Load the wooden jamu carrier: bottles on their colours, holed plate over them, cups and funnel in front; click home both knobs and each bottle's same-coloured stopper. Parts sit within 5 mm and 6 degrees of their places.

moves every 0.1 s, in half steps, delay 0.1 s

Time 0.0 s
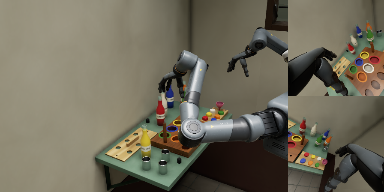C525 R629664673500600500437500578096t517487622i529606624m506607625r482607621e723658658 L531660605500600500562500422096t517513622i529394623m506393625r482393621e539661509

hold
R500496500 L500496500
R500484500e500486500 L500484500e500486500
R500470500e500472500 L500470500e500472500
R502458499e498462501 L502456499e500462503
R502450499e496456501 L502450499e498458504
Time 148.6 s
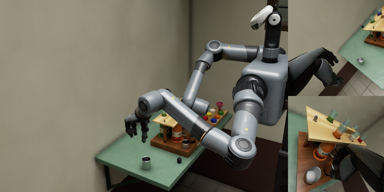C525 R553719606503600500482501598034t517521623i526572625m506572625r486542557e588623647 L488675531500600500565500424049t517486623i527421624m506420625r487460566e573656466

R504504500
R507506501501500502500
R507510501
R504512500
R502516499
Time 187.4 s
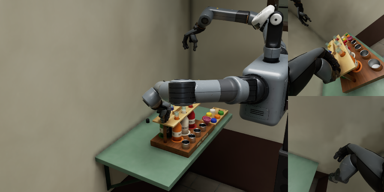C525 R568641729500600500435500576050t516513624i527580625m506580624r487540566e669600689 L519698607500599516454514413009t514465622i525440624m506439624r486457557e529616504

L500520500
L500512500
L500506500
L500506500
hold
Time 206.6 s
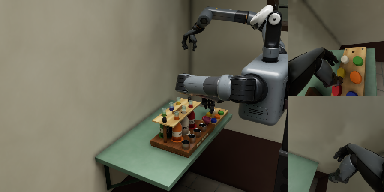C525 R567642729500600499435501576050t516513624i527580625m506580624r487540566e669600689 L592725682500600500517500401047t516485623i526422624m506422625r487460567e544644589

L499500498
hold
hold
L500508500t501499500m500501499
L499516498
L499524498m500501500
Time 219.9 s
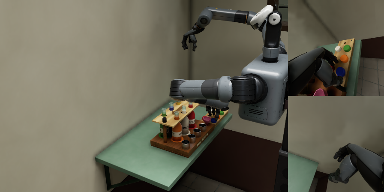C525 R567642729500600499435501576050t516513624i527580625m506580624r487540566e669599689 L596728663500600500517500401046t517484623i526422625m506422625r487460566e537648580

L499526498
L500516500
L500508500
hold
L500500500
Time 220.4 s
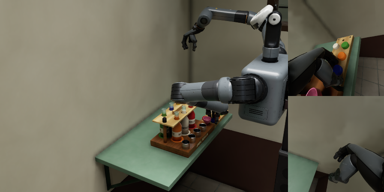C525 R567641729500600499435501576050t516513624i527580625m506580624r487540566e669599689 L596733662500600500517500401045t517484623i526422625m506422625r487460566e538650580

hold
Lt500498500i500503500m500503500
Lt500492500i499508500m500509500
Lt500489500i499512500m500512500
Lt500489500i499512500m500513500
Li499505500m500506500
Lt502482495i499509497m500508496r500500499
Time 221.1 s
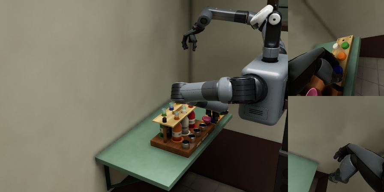C525 R567642729500600499435501576050t516513624i527580625m506580624r487540566e669599689 L596733663500600500517500401029t516477624i525432625m506432626r487460566e538651580

Lt505462485i499518493m500517491r500500497
Lt507449472i498526489m500525486
Lt507451473r500500497
L500492500t508450472i498529488m500528486r500500497
L500486500e497486503
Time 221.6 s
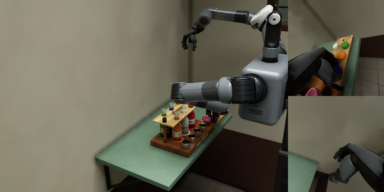C525 R567642729500600499435501576050t516513624i527580625m506580624r487540566e669599689 L596733662500600500517500401025t516474623i525432625m506432625r487460563e538651580

L500476500r500500497e494480502
L501472497t508452474i498528489r500500497e494480501
L500474500t508454475i498527489m500527487
L498484501t508455477i498526490m500526488r500499498
L500492500t508456478m500525488r500499498
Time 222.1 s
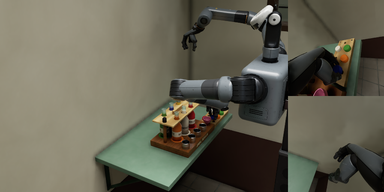C525 R567641729500600499435501576050t516513624i527580625m506580624r487540566e669600689 L596727662500600500517500401025t516474623i525432625m506432625r487460559e536646580

Lt508457479i498525491
Lr500499499
hold
L499498498t506458480i498525491m500524489r500499499
L497490497500502500500
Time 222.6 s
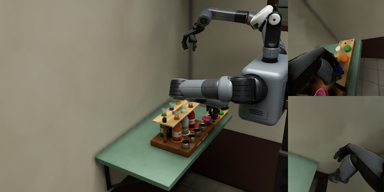C525 R567642729500600499435501576050t516513624i527580625m506580624r487540566e669600689 L596726662500600500517500401025t516474623i525432625m506432625r487458557e536646580

L490476498500506500500i498524491
L481454495500510500500t507459481
L472434490500516500500e471438473
L462416488501522502500e468420466
L457404486501528502500e469408452
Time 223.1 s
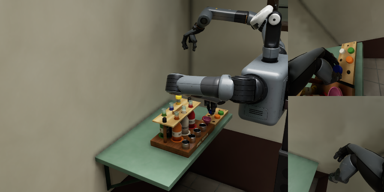C525 R567642729500600499435501576050t516513624i527580625m506580624r487540566e669600689 L591715661499600500507500400025t517474623i525432625m506432625r486458556e532638576

L452402484500530500500e474400444
L447404483500530500500e484396442
L439412480498528501500
L431420475498522501500
L421436473500512500500
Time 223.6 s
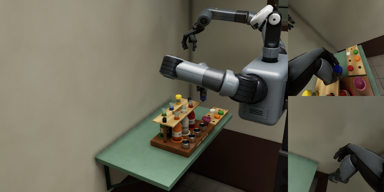C525 R567642729500600499435501576050t516513624i527580625m506580624r487540566e669600689 L576690656498600501481501402025t517474623i525432625m506432625r486458556e526612562

L413452470
L404466465
L400474464
L398484465
L399490467498502501500e499496452
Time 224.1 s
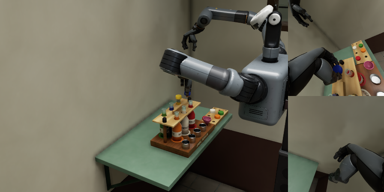C525 R567641729500600499435501576050t516513624i527580625m506580624r487540566e669600689 L551679648499600502478501402025t517474623i525432625m506432625r486458556e526600543

L410502473
L426512479498500501500
L451520486
L473520492
L490514498
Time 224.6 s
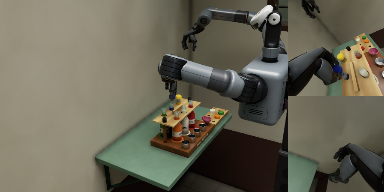C525 R567642729500600499435501576050t516513624i527580625m506580624r487540566e669599689 L532681642499600501478501402025t517474623i525432625m506432625r486458556e525603534

L498506501
L500502500
L500502500
hold
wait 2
L501504497
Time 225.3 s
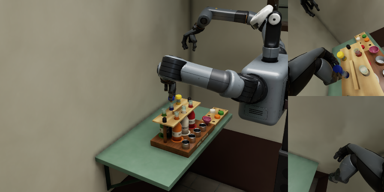C525 R567642729500600499435501576050t516513624i527580625m506580624r487540566e669599689 L531683642499600501478500402025t517474623i525432625m506432625r486458556e524604534

L499508498499500498500
L500512500
L500512500501500497500
L500512500
L500508500
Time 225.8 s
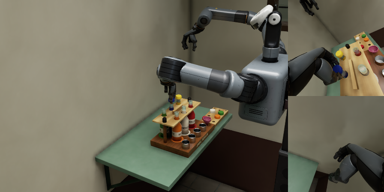C525 R567642729500600499435501576050t516513624i527580625m506580624r487540566e669599689 L531686642500600501478501402025t517474623i525432625m506432625r486458556e524605535

hold
hold
hold
L500508500
L500516500
L500518500
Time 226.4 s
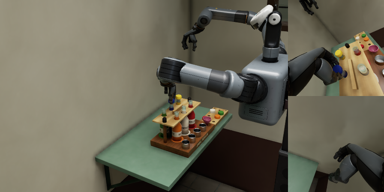C525 R567641729500600499435501576050t516513624i527580625m506580624r487540566e669599689 L531687642500600501478501402025t517474623i525432625m506432625r486458556e524606535

L500518500e501500506
L501518497
L501524497t506458480i498525491
L499530498t506457479
L499534498t506455478i498526491m500524489
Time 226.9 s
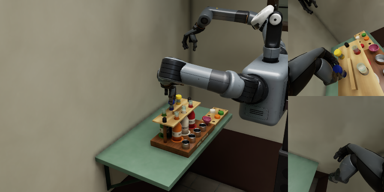C525 R568641729500600499435500576050t516513624i527580625m506580624r487540566e669600689 L531689642499600502478502402025t517474623i525433625m506433625r486458556e524606536

L498534496t506454477i498526490m500525488
L498536496t507453476
hold
hold
L498528494
L498520494t507452474i498526489m500525488
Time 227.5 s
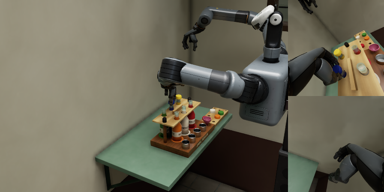C525 R568641729500600499435500576050t516513624i527580625m506580624r487540566e669600689 L532690642499600503478502402025t516475623i525434624m506433624r486458556e523607536

L498512496
L498506496
hold
hold
Lt507453475i498526490
R497500499 L498506496
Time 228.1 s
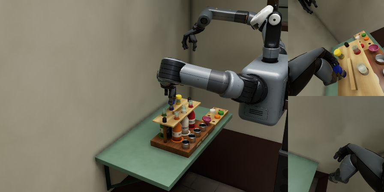C525 R568641729500600499435501576050t516513624i527580625m506580624r487540566e669600689 L531689642500600502478502402025t516475623i525434624m506433624r486458556e523607536

Lt505463485i498519493m500519492
L498504496t501487497i499507498m500507498
L498502496t500501500i500499500m500499500
L499500498
R500500500
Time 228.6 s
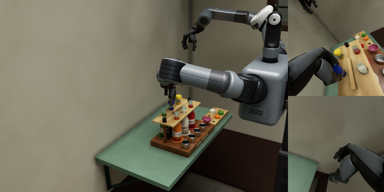C525 R567641729500600499435501576050t516513624i527580625m506580624r487540566e669600689 L531689642500600501478501402029t516477624i525432625m506432624r486458556e523607535

L500496500t501495500r500502510
L500492500t501493500r500502509
R502500499 L500490500r500501506
Lt500495499
L502494499r500500499
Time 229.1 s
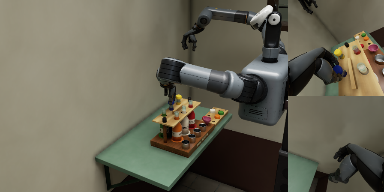C525 R567641729500600499435501576050t516513624i527580625m506580624r487540566e669600689 L531688642500600501478501402029t517476624i526430625m506430625r487459564e524606535

hold
hold
hold
hold
L500488500t500498500i500501500m500501500
L503476501t500501500i500500501m500501500
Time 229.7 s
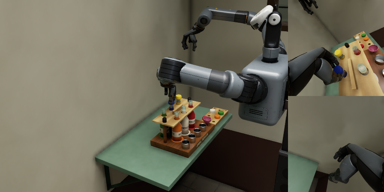C525 R567641729500600499435501576050t516513624i527580625m506580624r487540566e669600689 L531688642500600501478501402029t516476624i526430625m506430625r487460564e524606535

L517464508500496500500i500499500m500498500e510472502
L536458517500490500500t500508500i501493500m500493500r500500501e513464514
L562468534500482500500t500510500i501491499m500491500r500500502
L583486547500476500500r500500503
L592506552500472500500
